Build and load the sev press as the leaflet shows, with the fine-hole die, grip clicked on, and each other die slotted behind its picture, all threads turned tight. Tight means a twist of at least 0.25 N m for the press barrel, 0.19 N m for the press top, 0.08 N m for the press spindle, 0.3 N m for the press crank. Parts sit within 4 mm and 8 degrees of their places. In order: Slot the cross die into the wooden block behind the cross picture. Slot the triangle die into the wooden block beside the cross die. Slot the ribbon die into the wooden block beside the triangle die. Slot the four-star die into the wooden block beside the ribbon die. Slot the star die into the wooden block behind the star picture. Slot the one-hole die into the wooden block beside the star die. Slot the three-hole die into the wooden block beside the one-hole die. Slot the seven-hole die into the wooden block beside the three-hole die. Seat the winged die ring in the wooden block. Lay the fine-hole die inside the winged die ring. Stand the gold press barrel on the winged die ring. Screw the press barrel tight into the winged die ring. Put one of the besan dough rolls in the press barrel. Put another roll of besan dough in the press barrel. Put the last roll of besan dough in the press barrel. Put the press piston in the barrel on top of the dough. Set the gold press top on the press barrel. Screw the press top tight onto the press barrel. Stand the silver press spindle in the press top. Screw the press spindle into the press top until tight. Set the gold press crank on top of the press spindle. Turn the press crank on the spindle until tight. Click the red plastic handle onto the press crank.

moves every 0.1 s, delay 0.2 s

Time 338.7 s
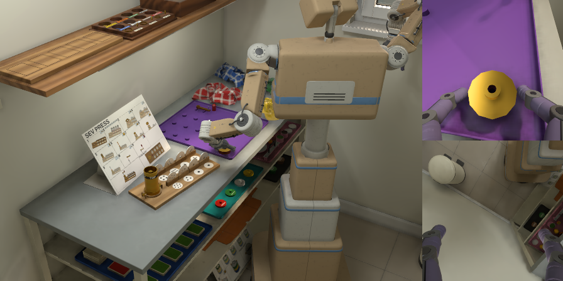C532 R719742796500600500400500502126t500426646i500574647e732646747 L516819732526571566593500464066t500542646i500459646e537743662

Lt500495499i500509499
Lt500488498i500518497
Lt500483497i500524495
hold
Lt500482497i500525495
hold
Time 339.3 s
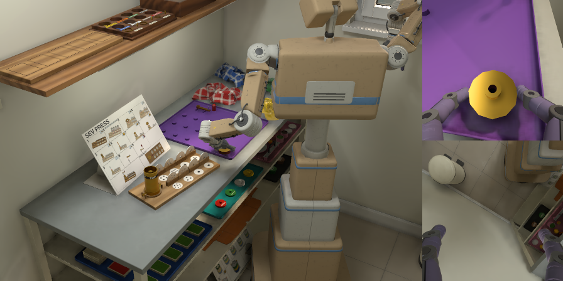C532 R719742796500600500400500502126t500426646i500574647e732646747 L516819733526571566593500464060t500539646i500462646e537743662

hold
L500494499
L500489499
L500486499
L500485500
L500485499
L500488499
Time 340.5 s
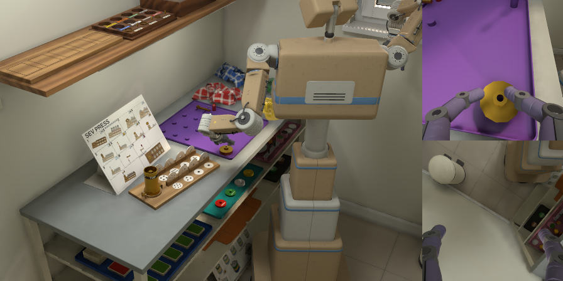C532 R719742796500600500400500502126t500426646i500574647e732646747 L516811732526571566593500464016t500520642i500487641e538740659

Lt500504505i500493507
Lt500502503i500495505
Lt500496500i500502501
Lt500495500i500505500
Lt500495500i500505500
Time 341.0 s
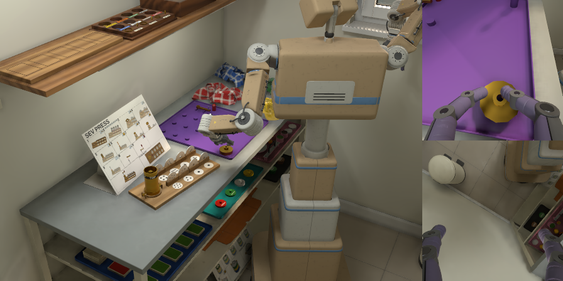C532 R719742796500600500400500502126t500426646i500574647e732646747 L516811732526571566593500464016t500518646i500486647e538740659

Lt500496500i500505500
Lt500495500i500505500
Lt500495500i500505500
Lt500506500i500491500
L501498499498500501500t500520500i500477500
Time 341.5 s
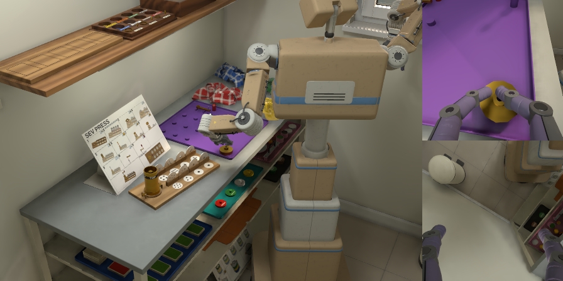C532 R719742796500600500400500502126t500426646i500574647e732646747 L516811732526571566593500464001t500510646i500493647e538740659

L502497498495499502500t500528500i500467500
L504497497490499503500t500527500i500470500
L505497496487499504500i500481499
L505498497488499504500
L503499498492498504500
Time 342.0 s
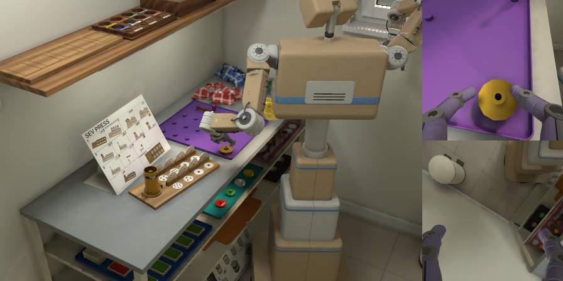C532 R719742796500600500400500502126t500426646i500574647e732646747 L517811732522578558594499465063t500540646i500461647e539739658

L501499498496499502500
hold
hold
L500500500500500500500
L500504500
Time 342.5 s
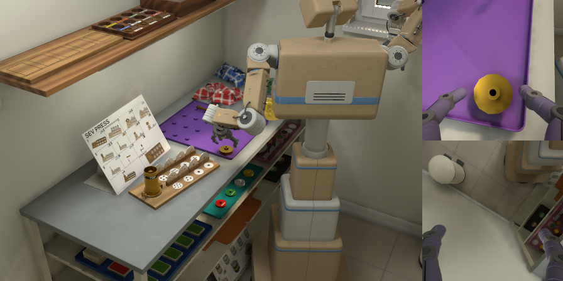C532 R719742796500600500400500502126t500426646i500574647e732646747 L518811731518585550594500466073t500545646i500455646e539739658

L500509500
L500512500
L500513499
L500512499
L500510499
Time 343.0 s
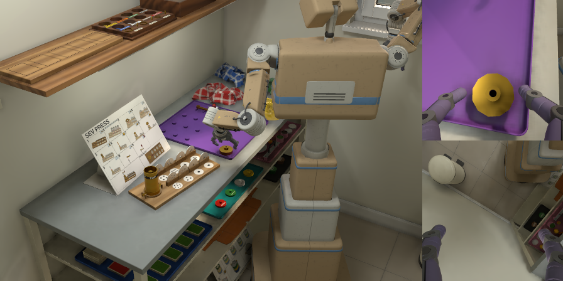C532 R719742796500600500400500502126t500426646i500574647e732646747 L518815731518585550594500466073t500545646i500455646e540741660

L500506499
hold
hold
L499499498t500495500i500505500
hold
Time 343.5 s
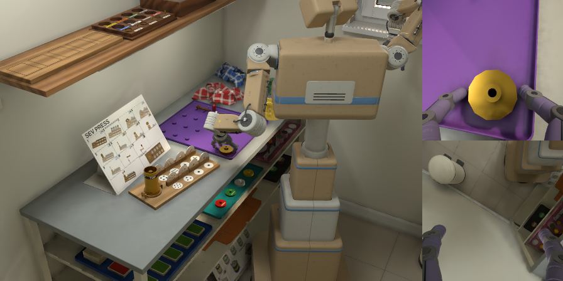C532 R719742796500600500400500502126t500426646i500574647e732646747 L518819731518585550594500466073t500545646i500455646e541742661

Lt500495500i500505500
Lt500499500i500505500
Lt500501500i500505500
Lt500496500i500506500
Lt500487498i500516498
Lt500479496i500527494
Lt500478495i500530492
Lt500478495i500532492
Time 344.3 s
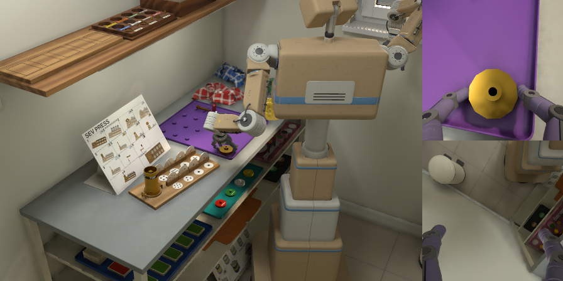C532 R719742796500600500400500502126t500426646i500574647e732646747 L518819731518585550594500466061t500539646i500461646e541742660

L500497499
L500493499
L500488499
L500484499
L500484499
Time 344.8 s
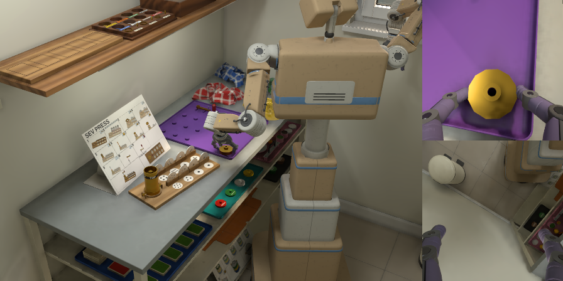C532 R719742796500600500400500502126t500426646i500574647e732646747 L518817731518585550594500466060t500538646i500461646e540741660

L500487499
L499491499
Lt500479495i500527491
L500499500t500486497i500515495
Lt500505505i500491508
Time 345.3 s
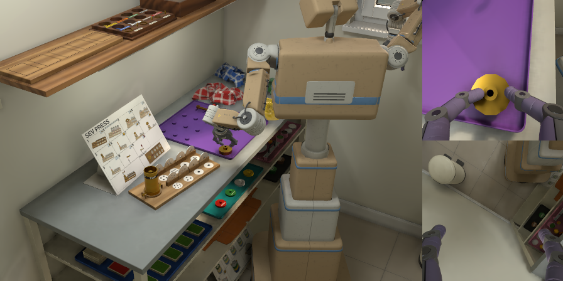C532 R719742796500600500400500502126t500426646i500574647e732646747 L518811731518585550594500466012t500518641i500489640e539739658

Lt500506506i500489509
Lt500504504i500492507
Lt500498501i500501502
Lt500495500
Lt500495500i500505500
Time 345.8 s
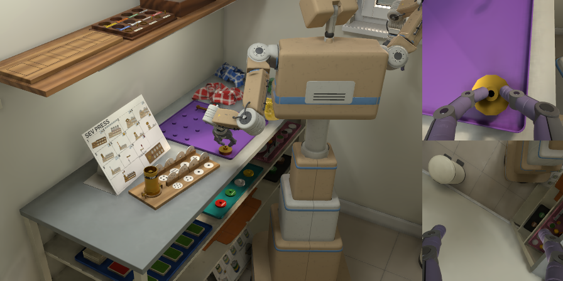C532 R719742796500600500400500502126t500426646i500574647e732646747 L518811731518585550594500466014t500517646i500486646e539739658

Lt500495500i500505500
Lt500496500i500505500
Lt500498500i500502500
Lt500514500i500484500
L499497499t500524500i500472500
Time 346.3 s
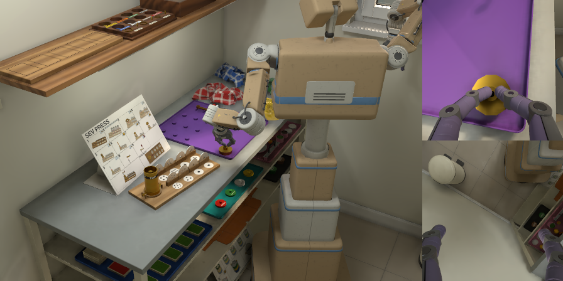C532 R719742796500600500400500502126t500426646i500574647e732646747 L518811731518585550594500466001t500510646i500493647e539739658

L498497499500501500500t500528501i500466500
L498498499500503500500t500522500
L498499500
hold
hold
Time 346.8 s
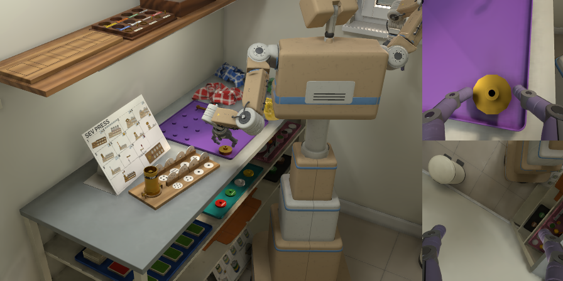C532 R719742796500600500400500502126t500426646i500574647e732646747 L517811731519585549593500464069t500543646i500458647e537739658

hold
hold
L499504499
L499509499
L500512499
L500513499500501500500
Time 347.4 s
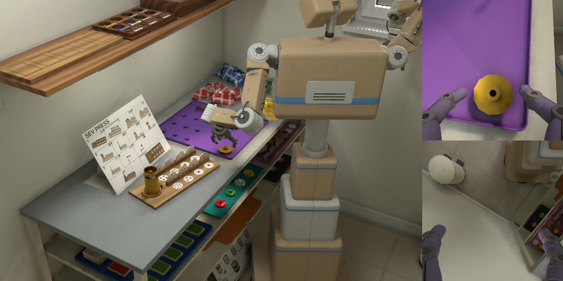C532 R719742796500600500400500502126t500426646i500574647e732646747 L517813731519585550593500464072t500545646i500456647e537740659

L500512499
L500510499
L500506499
hold
hold
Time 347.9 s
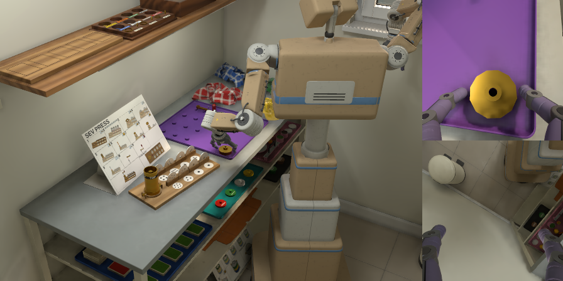C532 R719742796500600500400500502126t500426646i500574647e732646747 L517819731520585549593500463072t500545646i500456647e538742661

Lt500495500i500505500
hold
Lt500495500
Lt500500499i500505500
L500499499t500501500i500505500
Lt500499500i500501500
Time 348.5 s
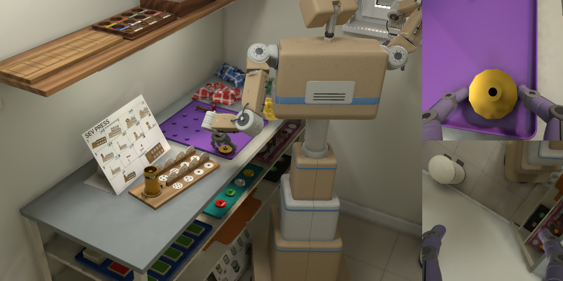C532 R719742796500600500400500502126t500426646i500574647e732646747 L517819731519585549593500463065t500542646i500461647e538742661

Lt500490499i500513498
Lt500481497i500526494
Lt500476495i500534490
hold
Lt500475495i500535490
hold
hold
Lt500473493i500539487
Lt500472493i500541487
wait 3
L500498499
L500497499
L500496499
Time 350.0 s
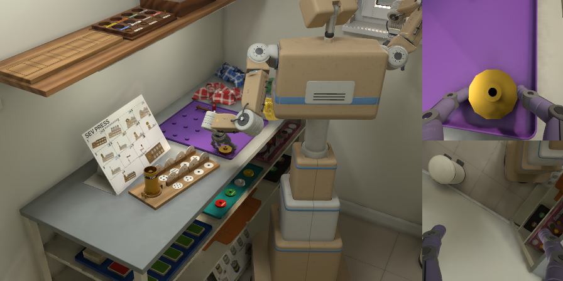C532 R719742796500600500400500502126t500426646i500574647e732646747 L517819731520585549593500463060t500539646i500462646e538742661

L500496499
L500496499
hold
L500497499
hold
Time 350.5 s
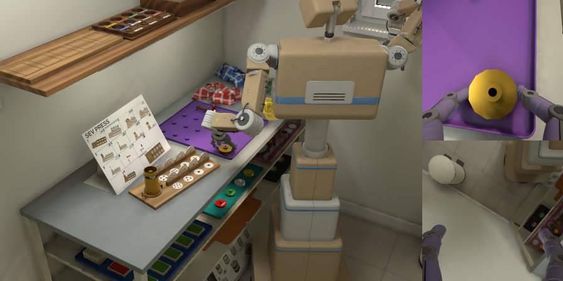C532 R719742796500600500400500502126t500426646i500574647e732646747 L517818731520585549593500463060t500539646i500462646e538741660

hold
hold
L499496499
L499493499
L500491499
L500490499
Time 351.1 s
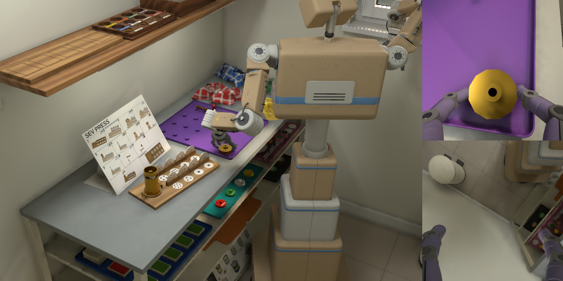C532 R719742796500600500400500502126t500426646i500574647e732646747 L517816731520585549593500463060t500539646i500462646e537741660

L500490499
L500490499
L500491499
L500492499
hold
